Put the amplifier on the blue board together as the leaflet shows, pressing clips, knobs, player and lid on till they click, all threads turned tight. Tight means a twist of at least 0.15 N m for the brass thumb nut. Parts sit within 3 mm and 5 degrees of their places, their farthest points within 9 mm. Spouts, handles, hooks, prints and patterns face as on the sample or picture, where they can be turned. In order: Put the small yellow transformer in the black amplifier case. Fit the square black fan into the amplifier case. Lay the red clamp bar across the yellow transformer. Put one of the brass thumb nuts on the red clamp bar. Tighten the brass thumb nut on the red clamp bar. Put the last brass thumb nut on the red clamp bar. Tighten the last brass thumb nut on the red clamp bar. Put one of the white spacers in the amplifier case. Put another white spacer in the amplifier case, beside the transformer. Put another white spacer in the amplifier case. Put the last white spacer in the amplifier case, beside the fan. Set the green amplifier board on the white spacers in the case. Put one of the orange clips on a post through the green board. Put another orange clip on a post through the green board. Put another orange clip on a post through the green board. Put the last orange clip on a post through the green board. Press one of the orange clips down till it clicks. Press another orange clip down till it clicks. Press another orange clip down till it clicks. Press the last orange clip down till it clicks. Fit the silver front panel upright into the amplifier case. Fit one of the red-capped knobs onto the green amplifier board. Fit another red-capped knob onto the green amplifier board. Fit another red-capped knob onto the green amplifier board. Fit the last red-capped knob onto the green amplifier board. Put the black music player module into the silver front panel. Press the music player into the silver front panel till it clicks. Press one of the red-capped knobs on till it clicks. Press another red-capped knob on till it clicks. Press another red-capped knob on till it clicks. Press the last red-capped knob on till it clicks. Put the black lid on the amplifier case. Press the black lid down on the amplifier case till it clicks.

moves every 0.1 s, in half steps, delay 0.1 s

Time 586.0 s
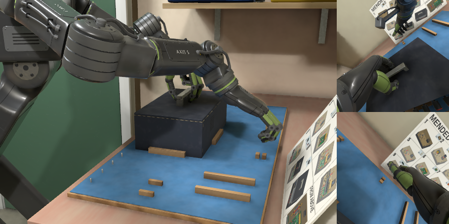C516 R546576455500600499599500485000t564595580i523580605m504584611r487578606l468569591e468516406 L509560505504600499406504534027t515472622i523430625m506431624r490460565l479461558e475535588

L504518503t502488498i499508498r500500497l501500497e502498500
L506502501t502489499i499507499r500500497
L508488499t501493499i500499500m500499500r500500497l500500498
L504476499t499513503i501492502m500492502r500500502l500500502
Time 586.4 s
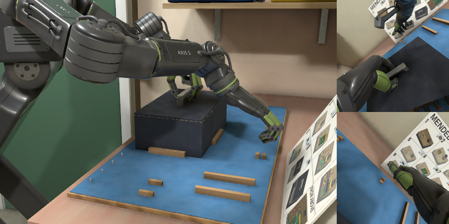C516 R547577455500600499599500485000t564595580i523580605m504584611r487578606l468569591e468516406 L511560505503600500406502534011t516463621i523437624m506437623r490460561l479461555e477534587

L496474501t499514503l500501503
L494478501t500511502
L496488501t500503500r500500502l500500502
hold
